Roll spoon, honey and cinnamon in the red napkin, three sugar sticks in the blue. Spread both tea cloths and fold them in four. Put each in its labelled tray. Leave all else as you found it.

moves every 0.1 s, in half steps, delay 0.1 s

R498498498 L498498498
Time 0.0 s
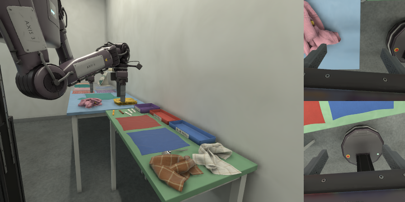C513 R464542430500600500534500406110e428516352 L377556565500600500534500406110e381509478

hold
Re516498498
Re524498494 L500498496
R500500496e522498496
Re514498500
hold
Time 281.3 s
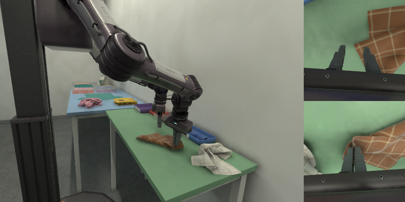C513 R530588413499598518428486568002e481499347 L513584458500600500501500400036e435504484

R492498516 L490498514 B500491500
R490498520 L488498520 B500489500
R488498522 L486498524 B500488500
R486498524 L486498526 B500487500
R484496526 L484498526 B500486500
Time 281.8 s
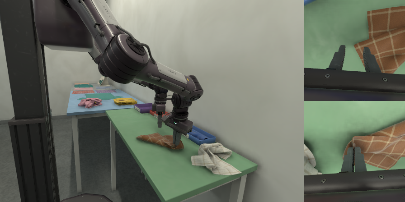C513 R531588413499598518428486568002e484500344 L513584458500600500501500400036e434506481

R484498528e496512520 L484498526 B500485500
R484498528 L486498528 B500485500
R484498528 L484500528 B500485500
R486498526 L484500526 B500485500
R486498526 L486498526 B500486500
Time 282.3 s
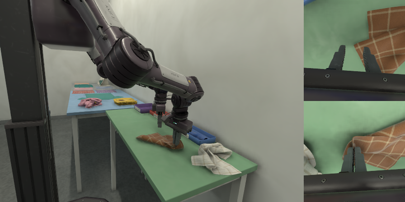C513 R530588413499598518428486568002e486503341 L513584457500600500501500400036e433508477

R486498524 L488498524 B500487500
R488498522 L486500522 B500488500
R490498518 L488498520 B500490500
R490498516 L490498516 B500492500
R492498512 L492498512 B500494500
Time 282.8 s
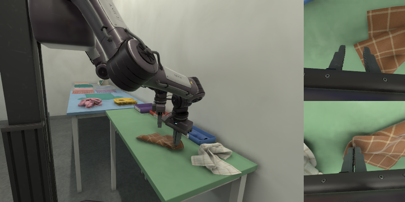C513 R530588412499598518428486568002e489504338 L513584457500600500501500400036e433509474

R494498508 L494498508 B500495500
R496498504
hold
L498498502
hold
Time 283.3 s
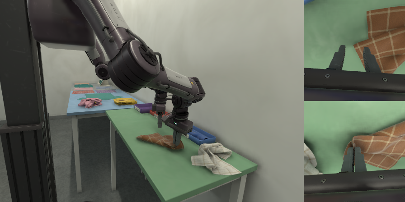C513 R530588412499598519428486568002e489504338 L513584457500600500501500400036e433509473

hold
hold
R498498500504500502500 L514498486500512500500
R498498500506500502500 L530500474500524500500
R498498500506498502500 L534500472500528500500
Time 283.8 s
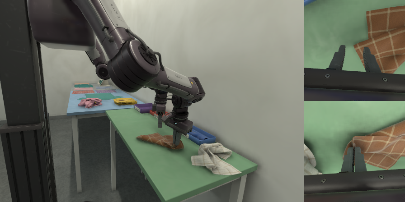C513 R530588413498598520428485568002e489504337 L515584455500600500495500400036e438507472

R498498500508498504500 L528502474500528500500
R498498500508500504500 L524504478500528500500
R496498500508500504500 L522504480498528498500
R496498502508500504500 L520506484498528498500
R498498502508498504500 L516510486500528500500
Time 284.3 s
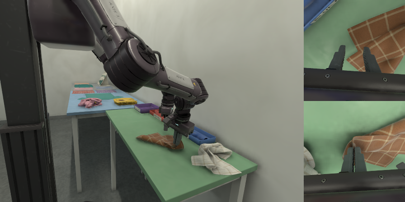C513 R530588412494596527429477566002e489504336 L524586449500600500468500405036e448501470

R498498500508498504500 L512526488500526500500
R498498500510500504500 L508538490500522500500
L504526498500512498500
R498498500
L496498502
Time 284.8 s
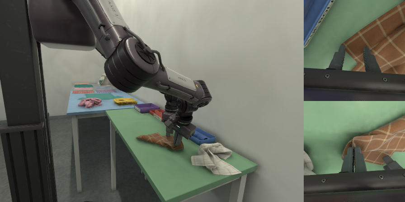C513 R531588412491594533429471564002e488503335 L527593446500600500451500413036e453497467

L494498500500500500500
hold
hold
R498498500502500500500 L498500500
L498504502
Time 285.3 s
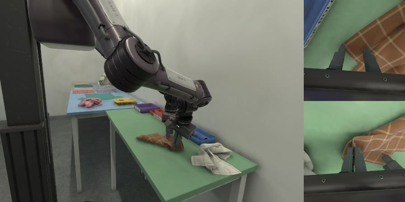C513 R530588412491594533429471564002e488503334 L527593446500600500451500413036e454496466

L498506502
L496508502
L496508500
L496506500
L496502500500500500497
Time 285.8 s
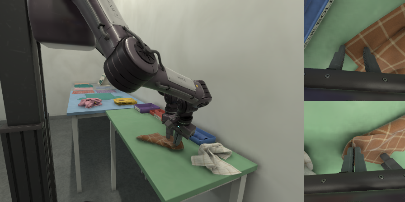C513 R530588412491594534429470564002e488503334 L527595446500600500451500413036e455495465

hold
hold
L496502500500500500508
hold
hold
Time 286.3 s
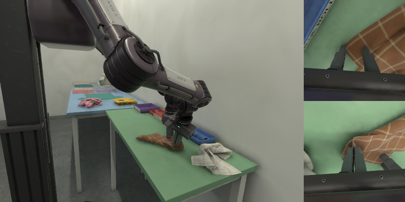C513 R530588412491594534429470564002e488503334 L527595446500600500451500413033e455495464

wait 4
L494502502500500500497
hold
hold
hold
L494502502498498500497
hold
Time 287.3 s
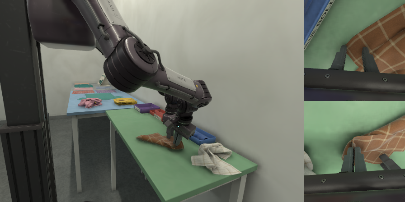C513 R530588412491594534429470564002e488503334 L527595446500600500451500413028e455495464

L494502500500500500497
hold
hold
hold
L492502502500500500497
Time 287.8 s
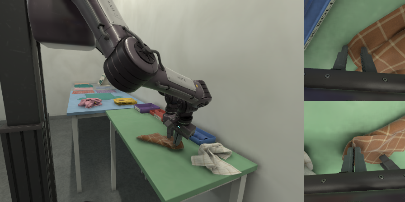C513 R530588412491594534429470564002e488503334 L527595446500600500451500413025e456495464

hold
hold
hold
L492502502500500500496
hold
hold
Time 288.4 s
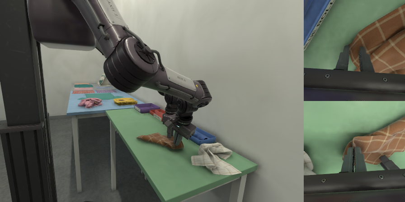C513 R530588412491594534429470564002e488503334 L527595446500600500451501413019e455495464

hold
L494502500500500500496
hold
hold
hold
L492502502498500500496
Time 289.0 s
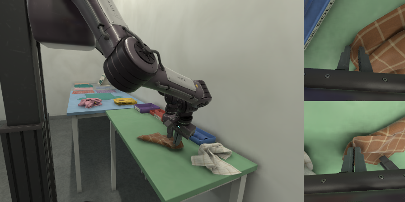C513 R530588412491594534429470564002e488503334 L527595446500600501451501413015e455495464

hold
hold
hold
L494502502500500500497
hold
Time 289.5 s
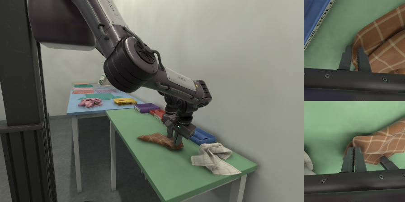C513 R530588412491594534429470564002e488503334 L527595446501600500451500413008e455495465

hold
hold
L494502500500498502497
hold
L492502500500500500507
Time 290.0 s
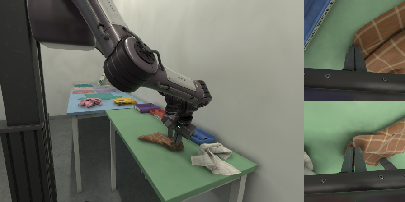C513 R530588412491594534429470564002e488503334 L527595446500600500451500413000e456495464

hold
hold
hold
L494502502
hold
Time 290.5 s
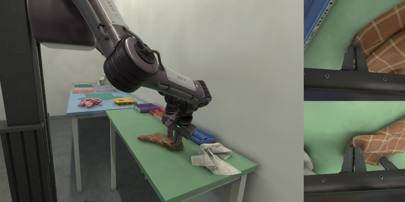C513 R530588412491594534429470564002e488503334 L527595446500600500451500413004e455495464

hold
hold
L494502502500500500495
hold
hold
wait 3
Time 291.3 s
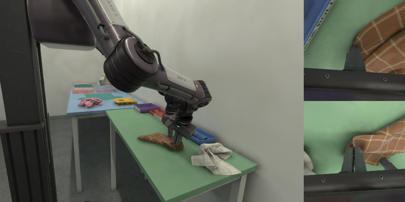C513 R530588412491594534429470564002e488503334 L527595446500600500451500413000e455495464

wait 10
L492502502500500500510
L492502500500500500508
hold
hold
hold
L494502502
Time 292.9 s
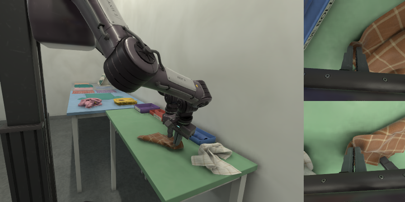C513 R530588412491594534429470564002e488503334 L527595446500600500451500413006e455495464

L494502502500500500508
hold
hold
hold
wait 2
L494502502500500500507
